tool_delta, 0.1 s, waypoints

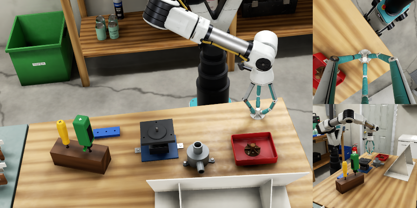R 284 1167 1180, 0 100 0, 92 0 39, 28, tips 0 -20 200, 17 10 200, -19 11 200. Camera 1198, -6 68 73, 100 8 0

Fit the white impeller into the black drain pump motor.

R500500507500500500494t500503500i497498500m503497500
